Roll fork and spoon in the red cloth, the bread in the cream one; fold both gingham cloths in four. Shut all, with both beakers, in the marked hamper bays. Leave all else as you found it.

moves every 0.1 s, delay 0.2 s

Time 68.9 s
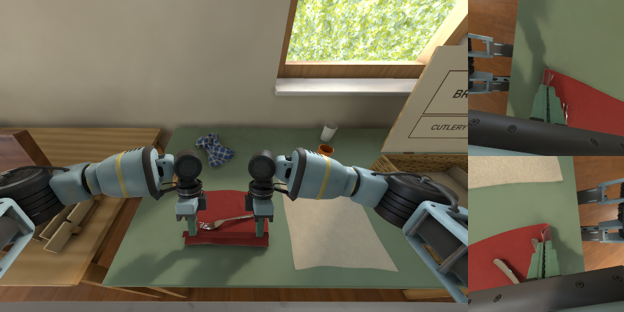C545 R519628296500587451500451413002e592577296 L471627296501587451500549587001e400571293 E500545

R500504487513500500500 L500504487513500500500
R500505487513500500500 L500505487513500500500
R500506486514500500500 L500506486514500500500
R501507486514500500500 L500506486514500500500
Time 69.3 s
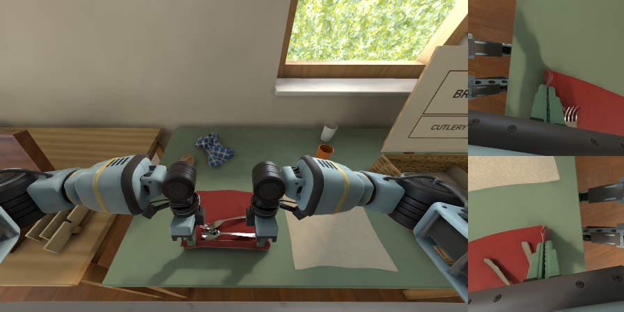C545 R519629290500595470500470405002e596576294 L471628290500595470500530595001e396569290 E500545

R500509487513500500500 L500508487513500500500e499502498
R500510489511500499500 L500511488511500500500e501503499
R500509491509499499500 L500510491509500500500
R500508493507499500500 L500507493506500500500
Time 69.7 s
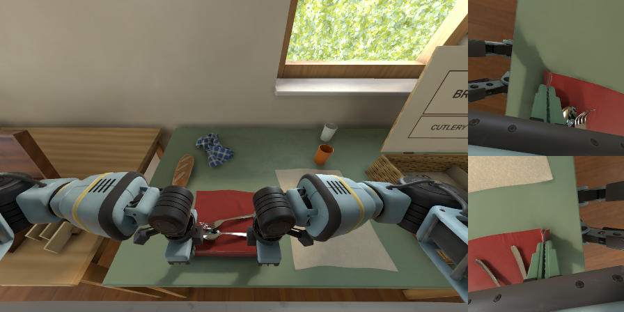C545 R519632284500599490500490401001e597578293 L471631284500599490500510599001e394570289 E500545

L500504496503500500500
hold
R500500500
hold
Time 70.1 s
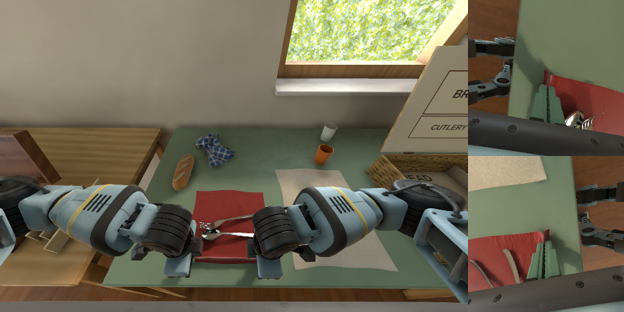C545 R519635281500600500501500400001e596580293 L471634281501600499500501600001e394572288 E500545

hold
hold
R500500500500500500524
hold
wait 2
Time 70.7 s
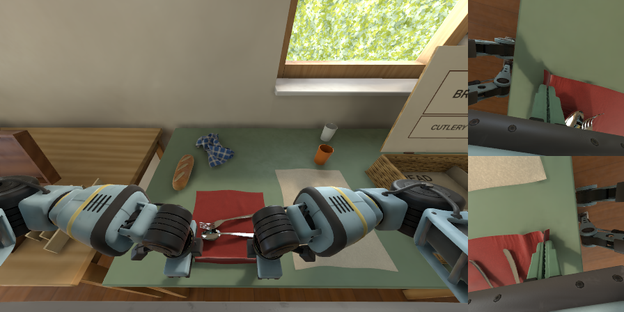C545 R519635281500600500501500400008e596580293 L471634281501600499500501600001e394572288 E500545

hold
hold
R500493500
R500485501500500500482
R499481505
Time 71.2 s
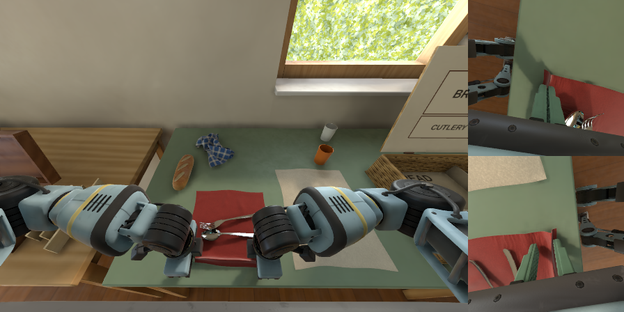C545 R519635281500600500501500400025e596580293 L471634281501600499500501600001e394572288 E500545

R498480511
R496483520
R494488526500501500495
R493492528
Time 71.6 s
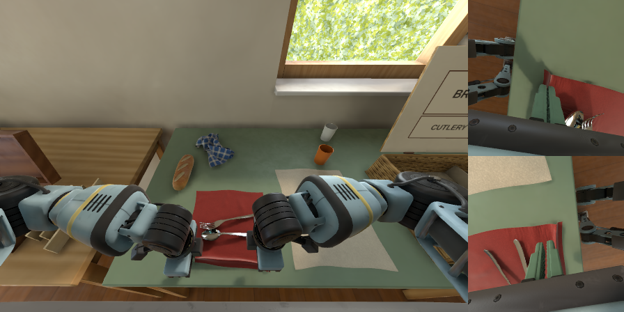C545 R519627285500600500501500400005e596576294 L471634281501600499500501600001e394572288 E500545

R493494528
R493497530e493491505
R492502529
R491505529
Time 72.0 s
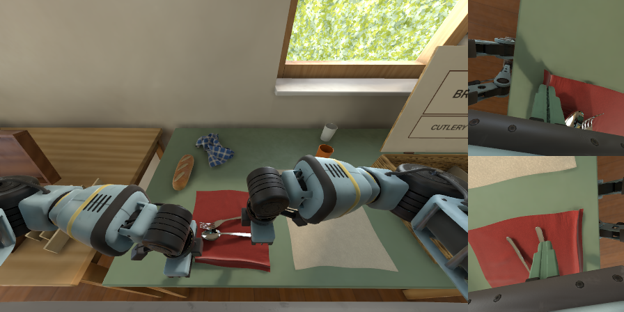C545 R516624295500600499500499400000e594572297 L471634281500600499500501600001e394572288 E500545

R491505529
R491504530501500500500
R491504528
R492504523
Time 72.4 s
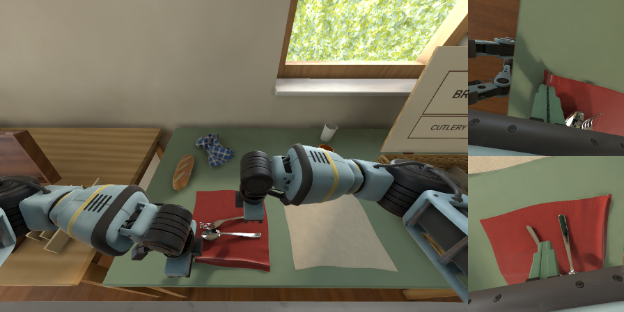C545 R512625309500600499500499400000e589571298 L471635281500600499500501600001e394572288 E500545

R494503517
R497501510
hold
hold
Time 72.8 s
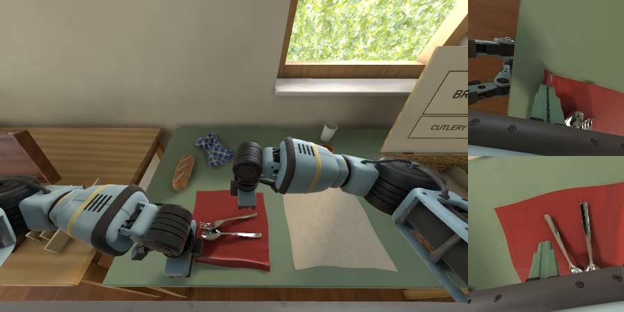C545 R509627318500600500500500400000e584571300 L471634281501600499500501600001e394572288 E500545

hold
R501504500
R500507500
R500511499
R500513499
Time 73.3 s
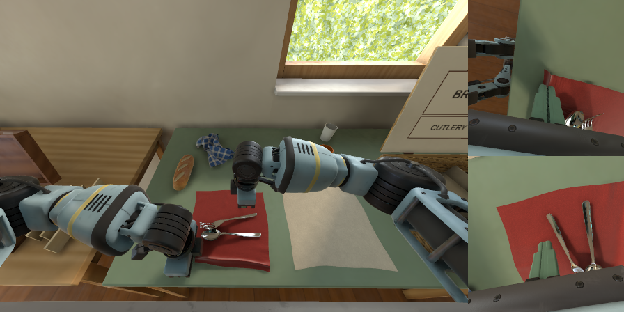C545 R509627319500600500500500400000e584571300 L471634281501600499500501600001e394572288 E500545

R500514500
R500513500
R500510499500499501500
R500508499
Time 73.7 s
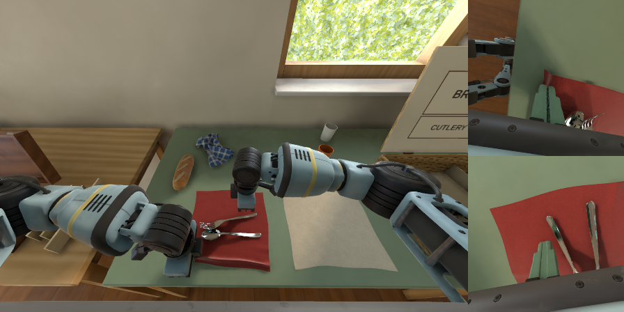C545 R509632319500600500500500400000e584574299 L471634281501600499500501600001e394572288 E500545

R500505498500500500500
R500502497
R500500495e501497501
R500500493
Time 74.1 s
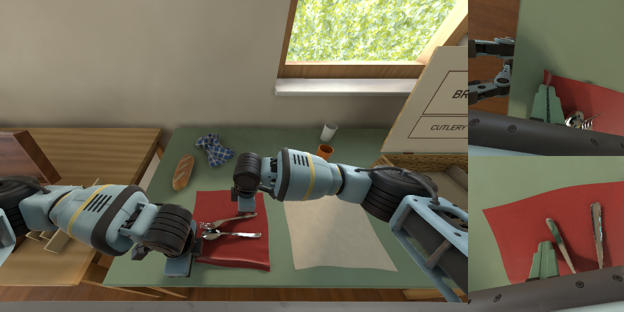C545 R509636318499600500501500400000e584576299 L471634281501600499500501600001e394572288 E500545

R500499492
R500500492
R500500493
R500500493
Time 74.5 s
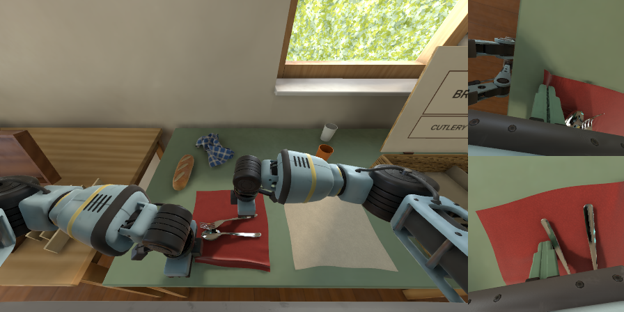C545 R509636315500600500500500400000e585575299 L471634281501600499500501600001e394572288 E500545

R500500492
R500500492
R500500493
R500500493
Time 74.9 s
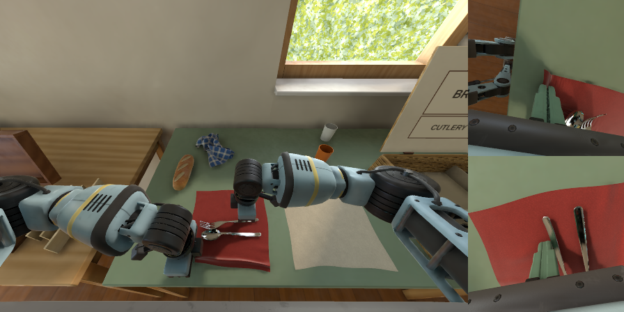C545 R509636313500600500500500400000e585576298 L471634281501600499500501600001e394572288 E500545

R500500492
R500500492
R500500494
R500500496
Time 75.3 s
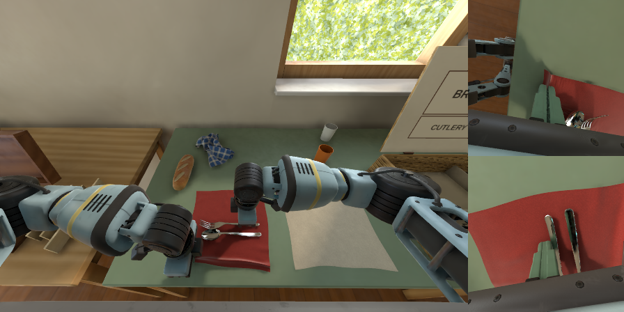C545 R509636309500600500500500400000e586576298 L471634281501600499500501600001e394572288 E500545

hold
hold
hold
hold
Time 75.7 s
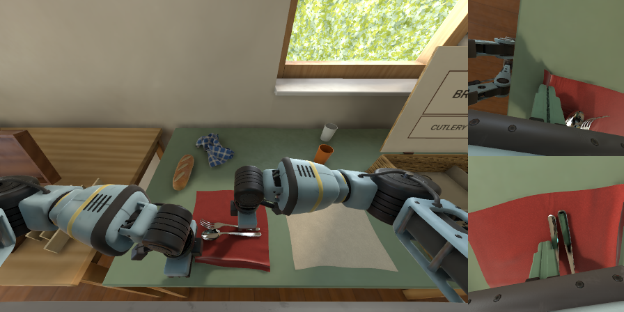C545 R509636307500600500500500400000e586577298 L471634281501600499500501600001e394572288 E500545

R500493501
R500484502500500500530
R501478500
R502479494
R506486484
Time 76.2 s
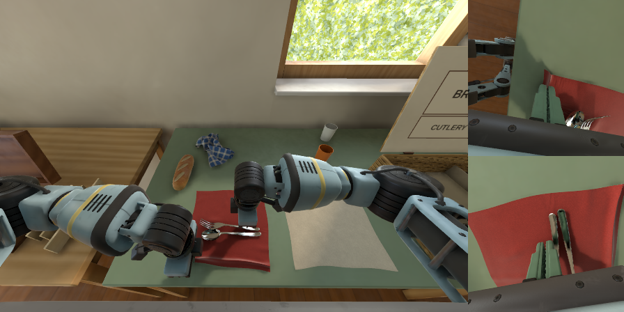C545 R509633307500600500500500400003e586575298 L471634281501600499500501600001e394572288 E500545

R510494474
R511498469
R511499468e511500496
R511499468
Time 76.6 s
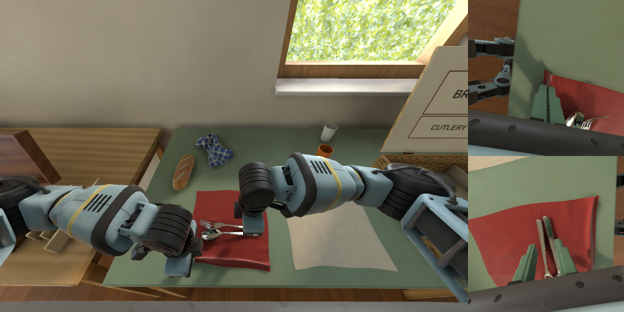C545 R512626299500600500500500400030e589573298 L471634281501600499500501600001e394572288 E500545

R511499469
R510504471
R509510474
R506513479
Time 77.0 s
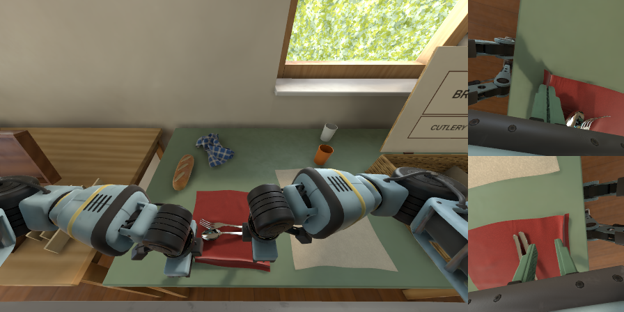C545 R516626287500600500500500400030e594574296 L471635281501600499500501600001e394572288 E500545

R503512485
R501508492
hold
hold
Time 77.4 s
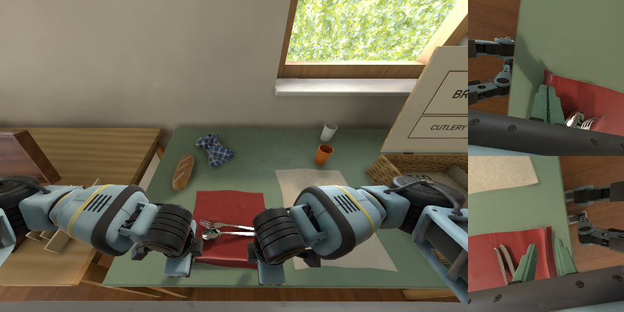C545 R519631278500600500500500400030e595578294 L471635281501600499500501600001e394572288 E500545

hold
R499496505500500500488
R497491509
R494487514
R492486519500501500500
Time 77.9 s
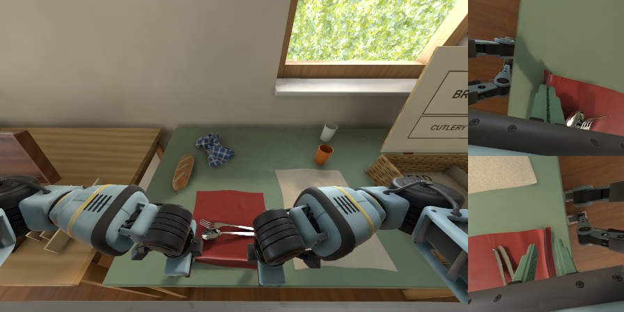C545 R519631278500600500500500400024e595579294 L471635281501600499500501600001e394572288 E500545

R488491522500502502500
R484497523500502504500
R482500523500502504500
R482500523500503504500
